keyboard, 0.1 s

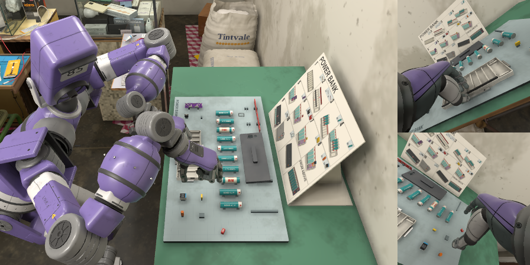R 2 749 632, 0 100 -1, 100 0 0, 51, tips 15 2 124, 15 92 126, 6 44 75, -10 41 66. L -72 873 875, 17 98 2, -98 17 -7, 12, tips 15 -33 124, 24 -61 125, 7 -60 125, -10 -40 65. Base. Camera 911, -1 68 73, 100 1 0

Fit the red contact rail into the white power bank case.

L> d6 r8 w4 z4 thumb 0 1 0 index 0 -1 0 middle 0 -1 0
